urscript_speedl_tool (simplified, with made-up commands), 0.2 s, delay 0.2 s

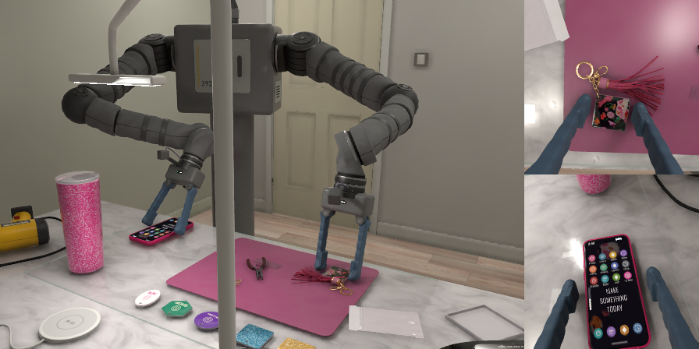R -254 419 1102, -34 79 -51, -83 0 56, 100. L 157 421 859, -13 98 -17, -80 0 60, 61. Camera 446, 0 25 97, 100 0 0

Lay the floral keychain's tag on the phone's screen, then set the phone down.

right: speedl(in_tool([-0.004, 0.000, 0.004, 0.00, 0.00, 0.00]), a=5)
right: rq_move(132)
left: speedl(in_tool([-0.006, 0.000, 0.024, 0.00, -0.02, 0.02]), a=5)
left: rq_move(161)
